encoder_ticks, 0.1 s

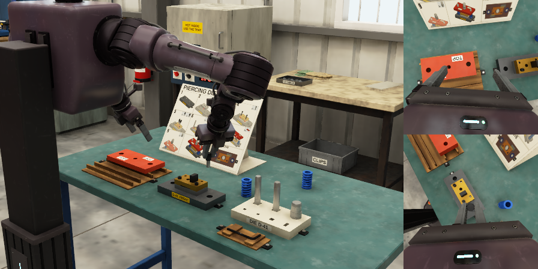R joints 51 76 -77 122 -44 -8 -119, 402 -192 172, 23 45 -86, 89 -45 0, 17. L joints 11 47 -37 127 -61 -60 -79, 412 134 170, 49 -12 -86, -25 -97 0, 110. Torso joints 906. Base. Camera -761 -1142 724, 73 61 -31, 64 -76 0
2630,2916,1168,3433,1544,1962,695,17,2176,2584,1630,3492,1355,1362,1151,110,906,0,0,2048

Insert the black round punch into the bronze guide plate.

2649,2782,1155,3375,1486,1959,626,0,2176,2583,1631,3493,1353,1362,1152,110,906,0,0,2048
